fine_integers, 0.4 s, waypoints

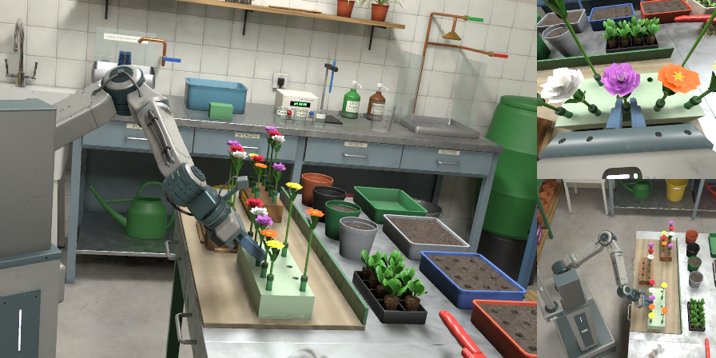R -382 -443 92, -38 -67 -64, -87 49 -1, 13. Base. Camera -1358 470 637, 70 -66 -27, -65 -75 13
-38211,-44334,9227,11668,-20110,5574,1271,0,0,0

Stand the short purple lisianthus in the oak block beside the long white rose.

-38215,-44336,9820,11659,-20096,5575,1201,-1,-1,-1
